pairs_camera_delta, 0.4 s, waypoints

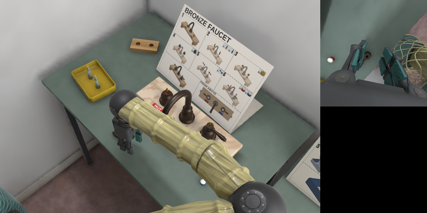R -101 124 1201, 2 57 82, -47 73 -49, 42. Camera 1129, -1 -57 -82

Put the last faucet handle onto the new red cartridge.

position x=-21 y=-8 z=+21 rotation rx=+0.1 ry=+6.4 rz=+10.1
